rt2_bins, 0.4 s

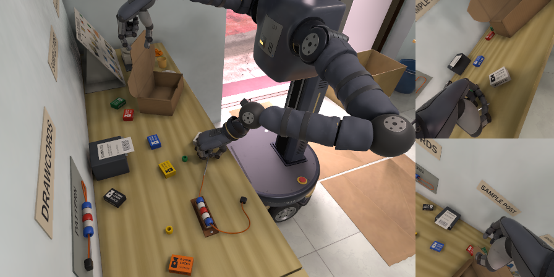R 588 86 300, 0 0 -100, 100 0 0, 21, tips 15 22 124, 15 72 125, 6 44 75, -10 40 66, -21 39 59. L 442 290 -3, 10 3 -99, -89 44 -7, 0, tips 18 -38 106, 20 -52 108, 6 -45 65, -10 -42 58, -21 -41 53. Base. Camera 625 849 628, -23 -70 -68, -95 30 1

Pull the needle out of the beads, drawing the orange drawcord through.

0 128 128 128 128 128 128 200 128 128 128 128 128 128 128 128 128 128 128 128 128 128 128 128 128 131 128 128 128 244 128 136 129 128 120 129 128 128 128 128 128 128 128 128 129 128 128 128
